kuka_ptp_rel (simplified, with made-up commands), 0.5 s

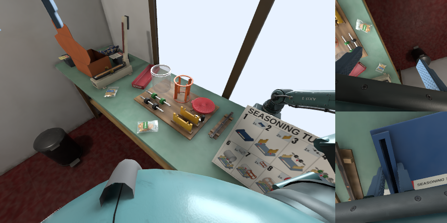R joints 79 76 -119 72 -73 49 36, 389 -560 54, 7 7 -100, -72 -69 -10, 25. L joints 140 24 -123 69 -46 99 -145, 495 182 539, 0 0 -100, 0 100 0, 110. Torso joints 497. Base. Head -15 48. Camera 106 -22 623, 65 -17 -74, -26 -97 0

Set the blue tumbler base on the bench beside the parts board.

R: PTP_REL {A1 0.99, A2 0.79, A3 0.35, A4 1.09, A5 -0.99, A6 1.10, A7 0.72}
R: GRIP(0.0)
